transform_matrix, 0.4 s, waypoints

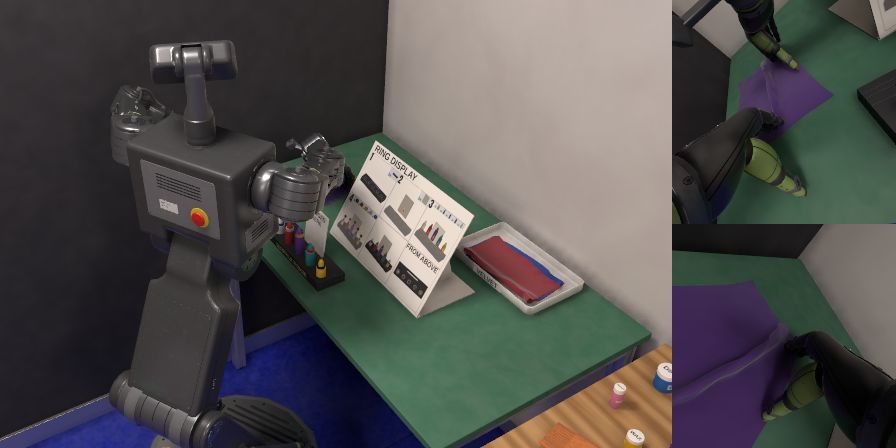R 639 30 18, -8 -5 -100, 99 -10 -7, 96, tips 15 -10 124, 21 104 125, 5 105 125, -12 105 122, -28 103 103. L 472 177 19, -6 3 -100, -93 35 7, 96, tips 15 11 123, 21 -104 125, 4 -104 125, -12 -105 122, -28 -101 104. Base. Camera -1089 -950 1347, 70 39 -59, 49 -87 1
right matrix: 0.094 0.993 -0.075 0.639 0.994 -0.098 -0.051 0.030 -0.058 -0.070 -0.996 0.018; gripper: 0.096; thumb: 0.015 -0.010 0.124; index: 0.021 0.104 0.125; middle: 0.005 0.105 0.125; ring: -0.012 0.105 0.122; little: -0.028 0.103 0.103
left matrix: -0.354 -0.933 -0.061 0.472 -0.935 0.353 0.025 0.177 -0.002 0.066 -0.998 0.019; gripper: 0.096; thumb: 0.015 0.011 0.123; index: 0.021 -0.104 0.125; middle: 0.004 -0.104 0.125; ring: -0.012 -0.105 0.122; little: -0.028 -0.101 0.104
base: 0.000 0.000 0.000

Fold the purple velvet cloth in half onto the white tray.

right matrix: 0.162 0.984 -0.078 0.626 0.985 -0.166 -0.043 0.019 -0.055 -0.070 -0.996 0.018; middle: 0.005 0.105 0.126
left matrix: -0.353 -0.933 -0.071 0.471 -0.936 0.351 0.036 0.177 -0.009 0.079 -0.997 0.017; thumb: 0.015 0.011 0.124; middle: 0.004 -0.103 0.125; ring: -0.012 -0.105 0.121; little: -0.028 -0.103 0.104
